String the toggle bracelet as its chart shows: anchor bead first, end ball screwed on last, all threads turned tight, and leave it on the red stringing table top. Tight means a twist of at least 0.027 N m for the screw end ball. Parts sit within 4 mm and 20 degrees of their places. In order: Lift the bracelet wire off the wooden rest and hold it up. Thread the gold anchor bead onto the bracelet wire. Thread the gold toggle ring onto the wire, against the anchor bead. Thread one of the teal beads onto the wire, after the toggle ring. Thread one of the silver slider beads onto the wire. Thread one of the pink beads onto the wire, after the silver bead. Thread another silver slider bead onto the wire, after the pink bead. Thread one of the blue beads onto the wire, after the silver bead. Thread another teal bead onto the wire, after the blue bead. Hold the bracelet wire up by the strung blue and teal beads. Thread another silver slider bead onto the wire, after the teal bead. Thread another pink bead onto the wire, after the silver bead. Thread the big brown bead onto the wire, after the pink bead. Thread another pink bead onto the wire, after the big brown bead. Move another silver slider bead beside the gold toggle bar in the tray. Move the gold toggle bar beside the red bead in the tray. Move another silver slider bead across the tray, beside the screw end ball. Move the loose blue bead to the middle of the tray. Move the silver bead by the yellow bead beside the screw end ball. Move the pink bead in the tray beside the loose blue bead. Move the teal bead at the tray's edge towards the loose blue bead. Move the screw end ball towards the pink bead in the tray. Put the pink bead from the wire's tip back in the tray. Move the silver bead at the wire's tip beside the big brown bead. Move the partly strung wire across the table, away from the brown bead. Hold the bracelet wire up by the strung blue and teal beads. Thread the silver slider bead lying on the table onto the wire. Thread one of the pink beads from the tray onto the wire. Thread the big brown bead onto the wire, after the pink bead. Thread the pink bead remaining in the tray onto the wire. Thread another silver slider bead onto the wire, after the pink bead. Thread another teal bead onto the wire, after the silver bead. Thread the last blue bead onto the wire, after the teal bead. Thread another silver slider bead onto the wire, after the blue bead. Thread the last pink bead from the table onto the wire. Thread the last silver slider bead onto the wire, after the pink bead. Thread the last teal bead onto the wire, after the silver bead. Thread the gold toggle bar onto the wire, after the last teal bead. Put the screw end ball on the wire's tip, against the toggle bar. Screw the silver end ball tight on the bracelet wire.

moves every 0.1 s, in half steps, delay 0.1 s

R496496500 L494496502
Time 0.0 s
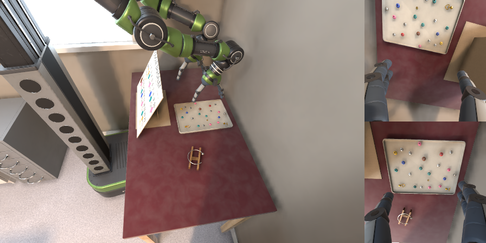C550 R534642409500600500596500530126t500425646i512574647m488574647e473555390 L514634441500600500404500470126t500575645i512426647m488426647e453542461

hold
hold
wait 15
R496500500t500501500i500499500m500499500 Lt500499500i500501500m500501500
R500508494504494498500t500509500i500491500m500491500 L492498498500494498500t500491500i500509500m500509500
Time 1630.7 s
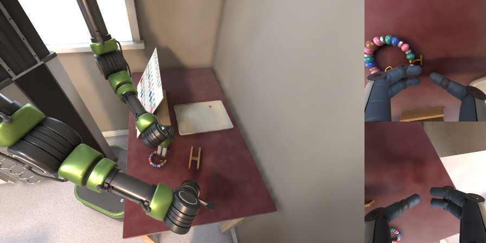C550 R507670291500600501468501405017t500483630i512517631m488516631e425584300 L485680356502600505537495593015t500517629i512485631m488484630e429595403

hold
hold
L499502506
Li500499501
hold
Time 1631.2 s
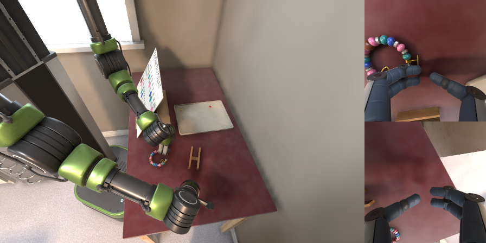C550 R507670291500600501468501405017t500483630i512517631m488516631e425584300 L486681358502600505537495593015t500517629i512484631m488484630e429596404

Li500499500
hold
hold
hold
hold
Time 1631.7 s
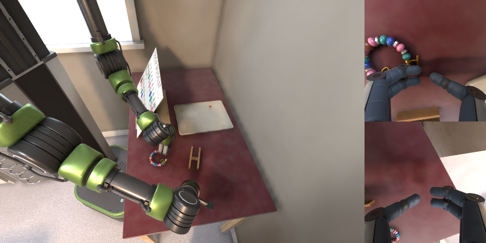C550 R507670291500600501468501405017t500483630i512517631m488516631e425584300 L486681359502600505537495593015t500517629i512484631m488484630e429596404

hold
hold
hold
hold
Li500500501
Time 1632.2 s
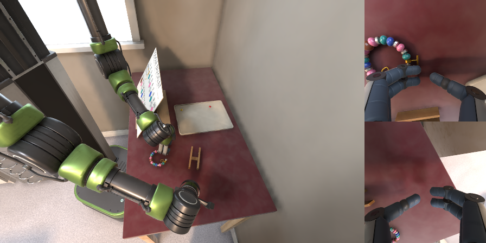C550 R507670291500600501468501405017t500483630i512517631m488516631e425584301 L486681359502600505537495593015t500517629i512484631m488484630e429596404

hold
hold
hold
hold
hold
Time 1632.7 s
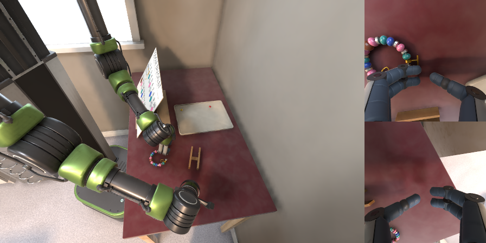C550 R507670291500600501468501405017t500483630i512517631m488516631e425584301 L486681359502600505537495593015t500517629i512485631m488484630e429596404

Li500499500
hold
hold
hold
hold
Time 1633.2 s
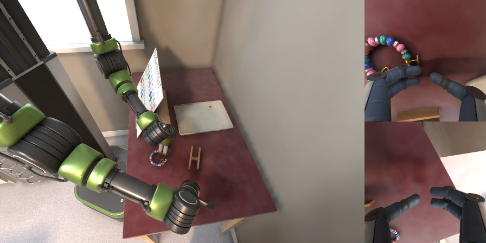C550 R507670291500600501468501405017t500483630i512517631m488516631e425584300 L486681359502600505537495593015t500517629i512485630m488484630e429596404

Li500500501
hold
hold
hold
hold
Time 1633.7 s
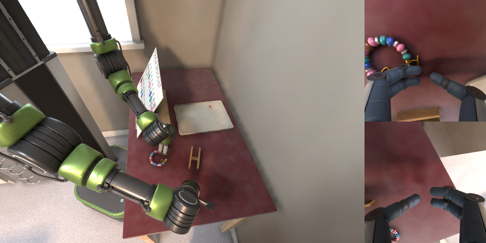C550 R507670291500600501468501405017t500483630i512517631m488516631e425584301 L486681359502600505537495593015t500517629i512485631m488484630e429596404

hold
hold
hold
hold
Li500499500
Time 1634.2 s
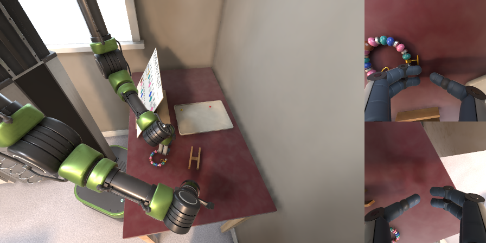C550 R507670291500600501468501405017t500483630i512517631m488516631e425584300 L486681359502600505537495593015t500517629i512485631m488484630e429596404

hold
Li500499501
hold
Li500499501
hold
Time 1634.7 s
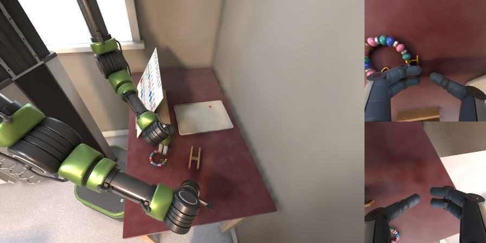C550 R507670291500600501468501405017t500483630i512517631m488516631e425584300 L486681359502600505537495593015t500517629i512485630m488484630e429596404

hold
hold
hold
hold
hold
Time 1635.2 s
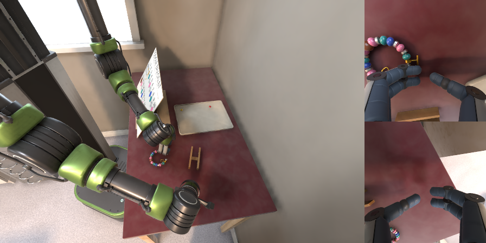C550 R507670291500600501468501405017t500483630i512517631m488516631e425584301 L486681359502600505537495593015t500517629i512485631m488484630e429596404

hold
hold
hold
hold
hold
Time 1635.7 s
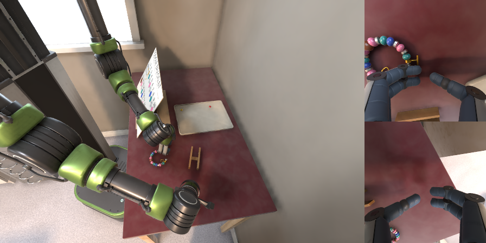C550 R507670291500600501468501405017t500483630i512517631m488516631e425584300 L486681359502600505537495593015t500517629i512485631m488484630e429596404

hold
hold
hold
hold
hold
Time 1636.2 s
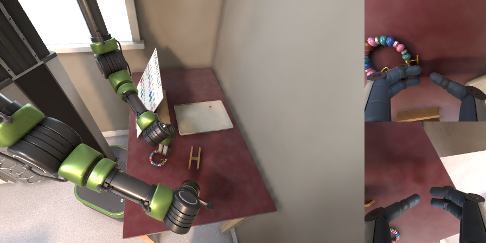C550 R507670291500600501468501405017t500483630i512517631m488516631e425584300 L486681359502600505537495593015t500517629i512485631m488484630e429596404

hold
hold
hold
hold
hold
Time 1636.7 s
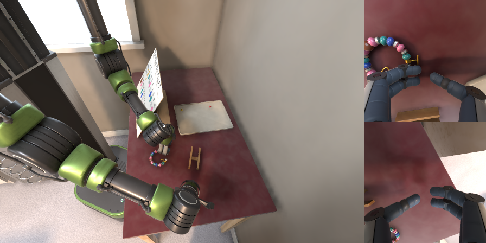C550 R507670291500600501468501405017t500483630i512517631m488516631e425584300 L486681359502600505537495593015t500517629i512485631m488484630e429596404

Li500498501
hold
hold
hold
Li500499501
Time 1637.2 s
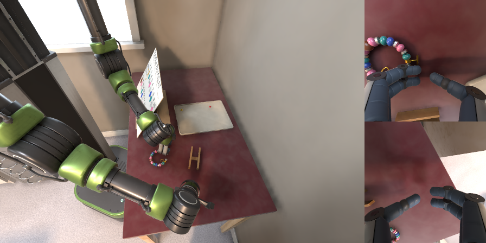C550 R507670291500600501468501405017t500483630i512517631m488516631e425584301 L486681359502600505537495593015t500517629i512484631m488484630e429596404

hold
L498498501
L498490501
L497486497503500497500
L494484487509498495500
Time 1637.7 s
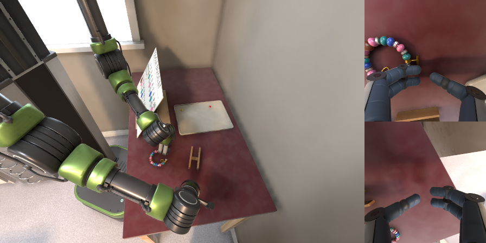C550 R507670291500600501468501405017t500483630i512517631m488516631e425584301 L486680359502600505537495593015t500517629i512484631m488484630e428596404

L492486481513496494500i500501499
L491492479
L490500485
L492508491
L495510497
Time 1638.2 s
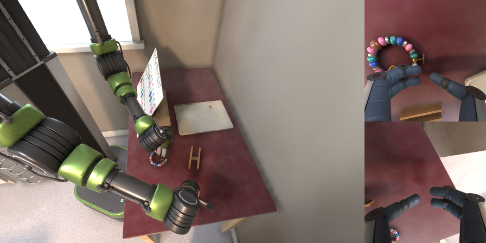C550 R507670291500600501468501405017t500483630i512517631m488516631e425584301 L485679356505599511536488593015t500517629i512484631m488484630e430595400

L497510500
L500506503
L501504504
L503502510i500499501
R498498501 L505502516i500499502
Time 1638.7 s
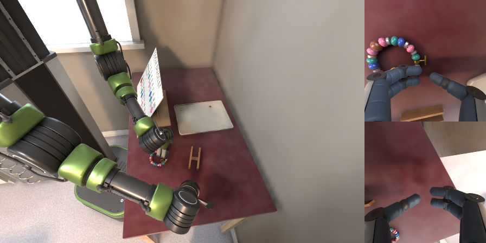C550 R507670291500600501468501405017t500483630i512517631m488516631e425584301 L485680355504599511536488593015t500517629i512485629m488484630e430594399

L506502521
L506502523i500498502
L507502525i500498502
L507502525i500498502
L507502525i500498502
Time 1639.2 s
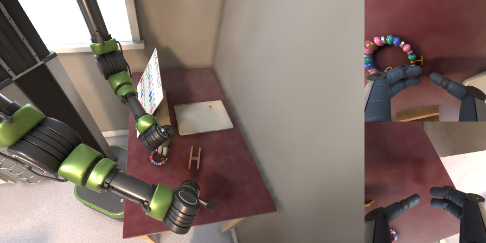C550 R507670291500600501468501405017t500483630i512517631m488516631e425584301 L486680359504599511536489593015t500517629i512485630m488484630e430595401

L505502522i500498502
L504502517502500499500
hold
hold
hold
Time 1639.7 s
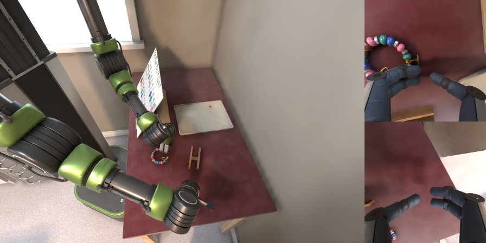C550 R507670291500600501468501405017t500483630i512517631m488516631e425584301 L487680362504599511535488593015t500517629i512484631m488484630e429595403

hold
hold
hold
hold
hold
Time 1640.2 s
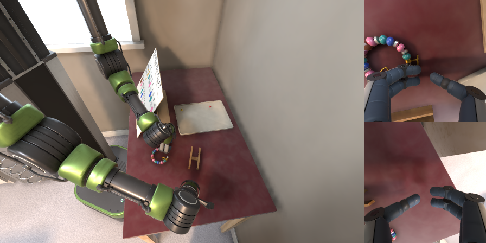C550 R507670291500600501468501405017t500483630i512517631m488516631e425584301 L487680362505599511535488593015t500517629i512484631m488484630e429595403

hold
hold
hold
Li500499500
Li500499500
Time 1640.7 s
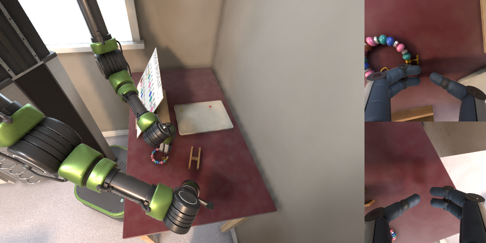C550 R507670291500600501468501405017t500483630i512517631m488516631e425584301 L487680362505599511535488593015t500517629i512484631m488484630e429595403

Li500499500
Li500500501
hold
hold
hold
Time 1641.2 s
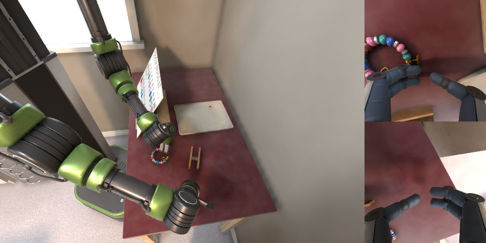C550 R507670291500600501468501405017t500483630i512517631m488516631e425584301 L487680362505599511535488593015t500517629i512484631m488484630e429595403

Li500500501
Li500499500
Li500499500
hold
hold
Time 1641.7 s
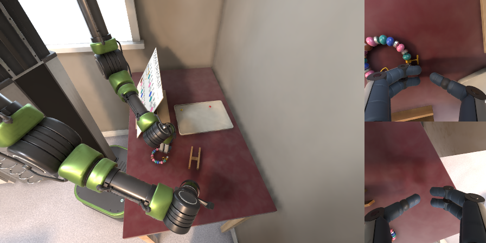C550 R507670291500600501468501405017t500483630i512517631m488516631e425584301 L487680362505599511535488593015t500517629i512485631m488484630e429595403

hold
hold
hold
hold
Li500500501
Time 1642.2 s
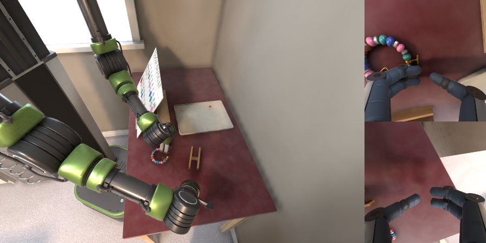C550 R507670291500600501468501405017t500483630i512517631m488516631e425584301 L487680362505599511535488593015t500517629i512485630m488484630e429595403

hold
hold
hold
hold
hold
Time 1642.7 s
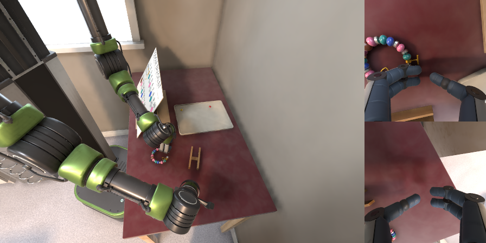C550 R507670291500600501468501405017t500483630i512517631m488516631e425584301 L487680362505599511535488593015t500517629i512485631m488484630e429595403

hold
hold
Li500499500
hold
hold
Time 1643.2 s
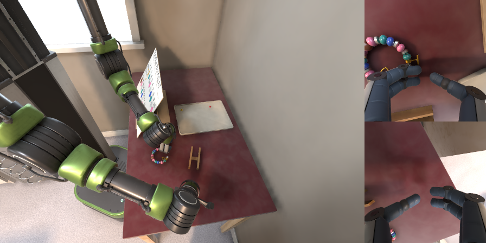C550 R507670291500600501468501405017t500483630i512517631m488516631e425584301 L487680362505599511535488593015t500517629i512485630m488484630e429595403

Li500499501
hold
hold
hold
hold
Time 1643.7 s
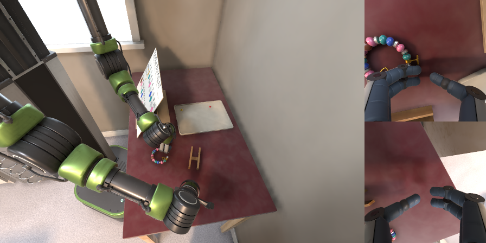C550 R507670291500600501468501405017t500483630i512517631m488516631e425584301 L487680362504599511535488593015t500517629i512485630m488484630e429595403

hold
hold
hold
hold
hold
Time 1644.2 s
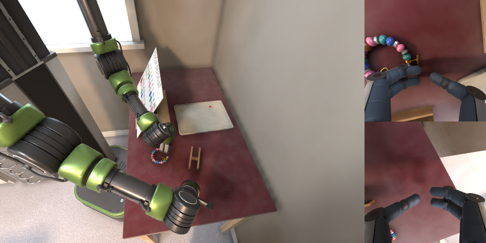C550 R507670291500600501468501405017t500483630i512517631m488516631e425584301 L487680362504599511535488593015t500517629i512485630m488484630e429595403

hold
hold
hold
hold
hold
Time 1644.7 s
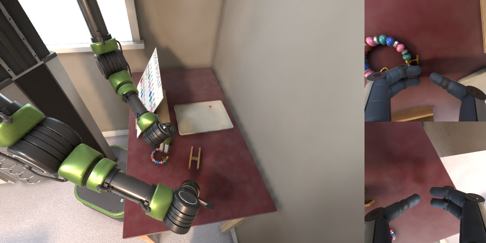C550 R507670291500600501468501405017t500483630i512517631m488516631e425584301 L487680362504599511535488593015t500517629i512485630m488484630e429595403

hold
L498494501
L499488498
L495486491500498500500i500499501
L492488483i500501500
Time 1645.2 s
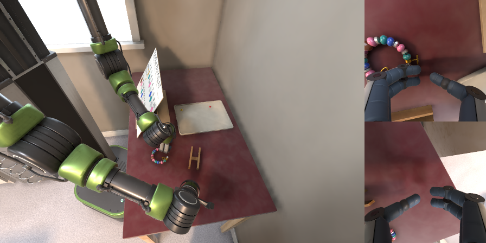C550 R507670291500600501468501405017t500483630i512517631m488516631e425584301 L487680362504599511535488593015t500517629i512484631m488484630e429595403

L491492482
L492498483500498500500i500501499
L494506489
L497510493
L497510497
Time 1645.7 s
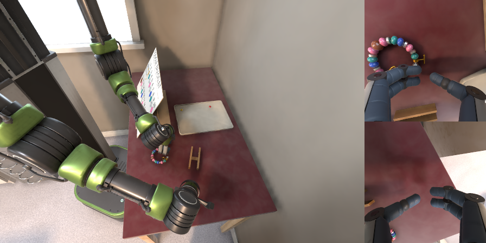C550 R507670291500600501468501405017t500483630i512517631m488516631e425584301 L486679359504599511534488593015t500517629i512485630m488484630e430595402

L500506500
L501504504
L502502509i500499501
L504502515
L505502519i500498502
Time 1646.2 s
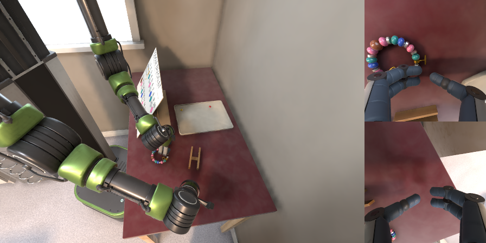C550 R507670291500600501468501405017t500483630i512517631m488516631e425584301 L486680359504599511534488593014t500517629i512486629m488484630e430595401

L506502523
L506502523i500497502
L507502525i500497502
L504502525
L505502522i500498502
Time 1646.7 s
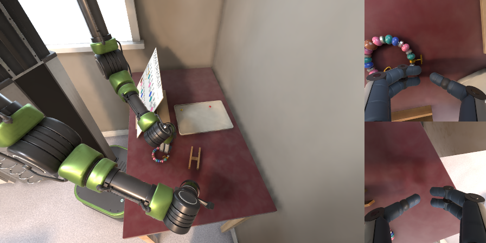C550 R507670291500600501468501405017t500483630i512517631m488516631e425584301 L488680362504599511534488593015t500517629i512484630m488484630e429595403

L503502520
Li500499502
hold
hold
Li500500501
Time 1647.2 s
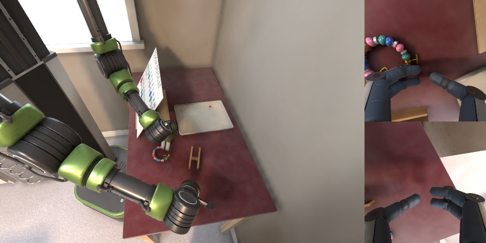C550 R507670291500600501468501405017t500483630i512517631m488516631e425584301 L488680365504599511534488593016t500517629i512483632m488484630e429596405

hold
Li500501500
hold
hold
Li500501500
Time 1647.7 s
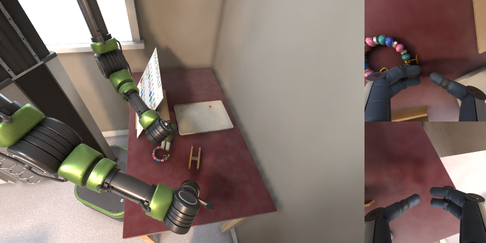C550 R507670291500600501468501405017t500483630i512517631m488516631e425584301 L488680365504599511534488593015t500517629i512484631m488484630e429596405

Li500501500
hold
hold
hold
hold
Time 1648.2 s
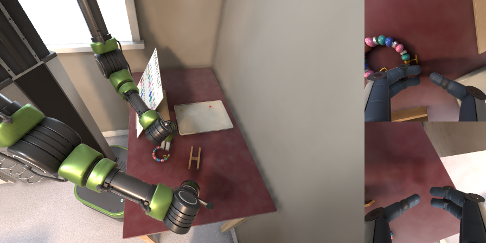C550 R507670291500600501468501405017t500483630i512517631m488516631e425584301 L488680365504599511534488593015t500517629i512484631m488484630e429596405

Li500501499
hold
hold
hold
hold
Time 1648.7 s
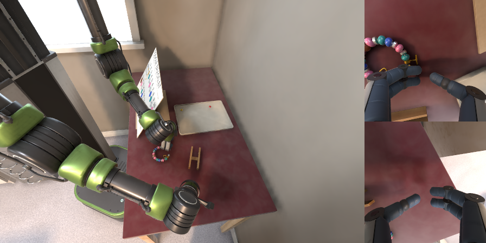C550 R507670291500600501468501405017t500483630i512517631m488516631e425584301 L488680365504599511534488593015t500517629i512485630m488484630e429596405

hold
Li500500501
hold
hold
R497498503496494495500 L498494501
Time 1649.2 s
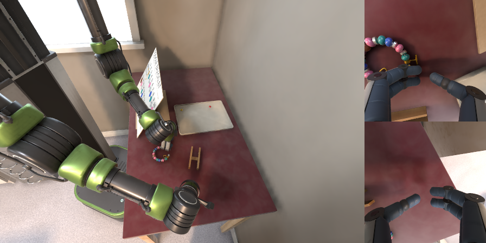C550 R507670291500600501468501405017t500483630i512517631m488516631e425584301 L488680365504599511534488593015t500517629i512485630m488484630e429596405

R497496503494488489500 L499488498497500500500i500499500
R495496507489480480500 L498488494493498501500
R490496510487472474500 L496490488490498503500
R487496516486468470500 L492496486488498504500
R482498519485466468500 L492502486488498504500
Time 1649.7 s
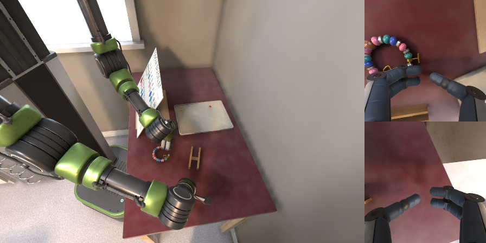C550 R507670292510599496478498403017t500483630i512517631m488516631e420587302 L488679364503600508534491594015t500517629i512484631m488484630e428596406

R476502524487464467500
R470506529487464467500 L496502495494498502500
R461510534487464467500
R452512539487464467500
R441510545485464468500
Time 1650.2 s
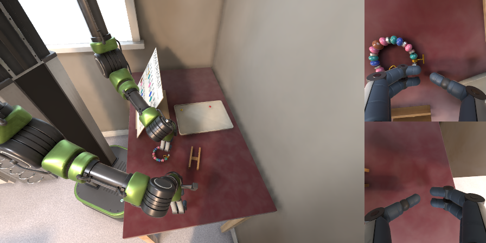C550 R503670297532594492500492400017t500483630i512517631m488516631e406593308 L487679362501600503533496594015t500517629i512484631m488484630e428596406

R430508551485464468500
R421506558485464468500
R413506564488464469500
R408506574488464469500
R405506583489462468500
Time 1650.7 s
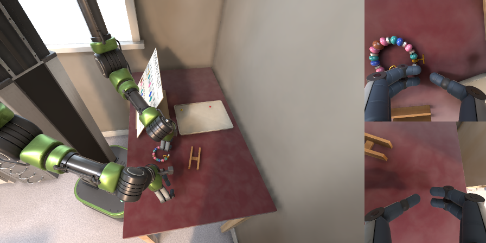C550 R489672307552585494521480404017t500483630i512517631m488516631e386598314 L487679362501600503533497594015t500517629i512484631m488484630e428596406

R410508595489462468500
R419508603489462468500
R442510616491462469500
R468510620492464471500
R497508605496468475500
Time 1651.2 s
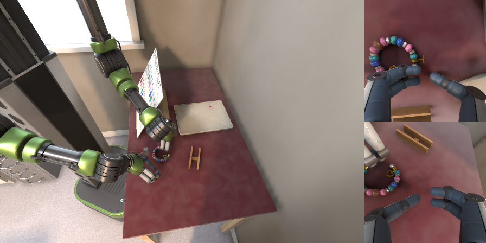C550 R475673326569572503538467413017t500483630i512517631m488516631e364597318 L487679362501600503533497594015t500517629i512484631m488484630e428596406

R517508579499476480500
R520504548500484487500
hold
hold
hold
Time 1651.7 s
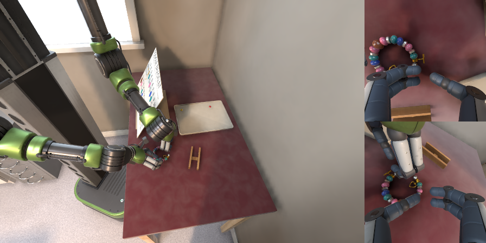C550 R477674338576564512545462419017t500483630i512517631m488516631e364597316 L487679362501600503533497594015t500517629i512484631m488484630e428596406

hold
hold
R498500501
hold
L500500500
R498500501
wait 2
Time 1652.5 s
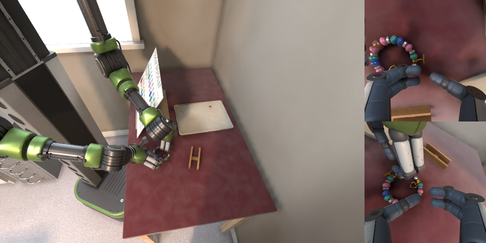C550 R477675339576564512545462420017t500483630i512517631m488516631e364597316 L487679362501600503533497594015t500517629i512484631m488484630e428596406

R500504503 L499502498
R498510504 L499504498
R498512504 L499506498
R497512503 L498508501
R498510501 L498508501
R498508501 L498508501
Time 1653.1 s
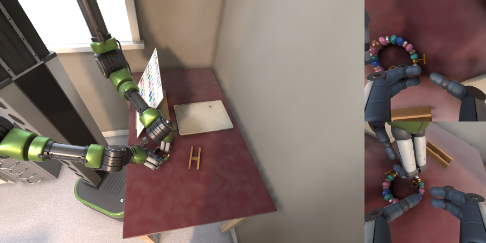C550 R477676339576564512545462420017t500483630i512517631m488516631e365597316 L487680362501600503533497594015t500517629i512485630m488484630e428596406

hold
Li500499502
hold
Rt500499500 Li500498503
Li500498504
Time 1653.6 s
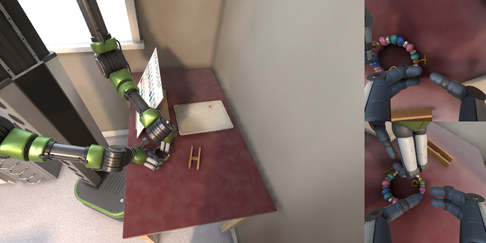C550 R477677339576564512545462420016t500483629i512517631m488516631e366597316 L487681362501600503533497595015t500517629i512486628m488484630e429596405

hold
Li500497504
Rt500498501 Li500497504
Li500496505
hold
